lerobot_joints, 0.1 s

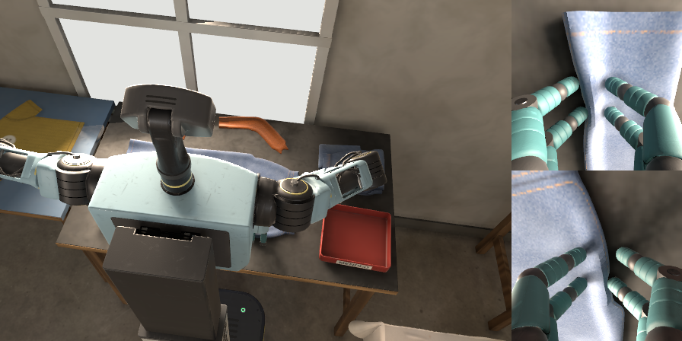R joints 67 47 -128 129 -144 64 102, 232 -159 776, 4 0 -100, -100 0 -4, 29, tips 19 -18 132, 19 28 131, -19 20 131, -19 -19 131. L joints 61 80 -126 132 -150 52 77, 210 285 776, 4 0 -100, 100 0 4, 25, tips 19 16 131, 19 -26 131, -19 -18 131, -19 17 132. Torso joints 759. Base. Camera -410 -199 2048, 57 5 -82, 12 -99 2
{"right_j1.pos": 67.4, "right_j2.pos": 46.7, "right_j3.pos": -127.6, "right_j4.pos": 128.5, "right_j5.pos": -143.9, "right_j6.pos": 63.8, "right_j7.pos": 101.6, "right_grip.pos": 26, "right_thumb_x.pos": 18.6, "right_thumb_y.pos": -17.9, "right_thumb_z.pos": 131.6, "right_index_x.pos": 18.6, "right_index_y.pos": 27.6, "right_index_z.pos": 131.5, "right_middle_x.pos": -18.6, "right_middle_y.pos": 19.7, "right_middle_z.pos": 130.9, "right_ring_x.pos": -18.6, "right_ring_y.pos": -18.8, "right_ring_z.pos": 131.4, "left_j1.pos": 61.4, "left_j2.pos": 79.6, "left_j3.pos": -125.6, "left_j4.pos": 132.4, "left_j5.pos": -149.8, "left_j6.pos": 52.4, "left_j7.pos": 77.0, "left_grip.pos": 23, "left_thumb_x.pos": 18.6, "left_thumb_y.pos": 16.0, "left_thumb_z.pos": 131.4, "left_index_x.pos": 18.6, "left_index_y.pos": -25.7, "left_index_z.pos": 131.2, "left_middle_x.pos": -18.6, "left_middle_y.pos": -17.5, "left_middle_z.pos": 130.8, "left_ring_x.pos": -18.6, "left_ring_y.pos": 16.5, "left_ring_z.pos": 131.5, "t1.pos": 759.3, "forward.pos": 0.0, "left.pos": 0.0, "turn_left.pos": 0.0}

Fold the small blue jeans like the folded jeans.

{"right_j1.pos": 67.6, "right_j2.pos": 46.3, "right_j3.pos": -127.3, "right_j4.pos": 127.6, "right_j5.pos": -142.4, "right_j6.pos": 63.2, "right_j7.pos": 100.7, "right_grip.pos": 20, "right_thumb_x.pos": 18.6, "right_thumb_y.pos": -11.9, "right_thumb_z.pos": 130.6, "right_index_x.pos": 18.6, "right_index_y.pos": 26.4, "right_index_z.pos": 131.9, "right_middle_x.pos": -18.6, "right_middle_y.pos": 15.6, "right_middle_z.pos": 130.9, "right_ring_x.pos": -18.6, "right_ring_y.pos": -13.8, "right_ring_z.pos": 131.4, "left_j1.pos": 61.8, "left_j2.pos": 79.2, "left_j3.pos": -125.4, "left_j4.pos": 131.8, "left_j5.pos": -148.3, "left_j6.pos": 52.3, "left_j7.pos": 76.1, "left_grip.pos": 17, "left_thumb_x.pos": 18.6, "left_thumb_y.pos": 10.0, "left_thumb_z.pos": 131.4, "left_index_x.pos": 18.6, "left_index_y.pos": -24.9, "left_index_z.pos": 131.0, "left_middle_x.pos": -18.6, "left_middle_y.pos": -13.5, "left_middle_z.pos": 131.8, "left_ring_x.pos": -18.6, "left_ring_y.pos": 10.5, "left_ring_z.pos": 131.5, "t1.pos": 758.7, "forward.pos": 0.1, "left.pos": -0.1, "turn_left.pos": 0.0}
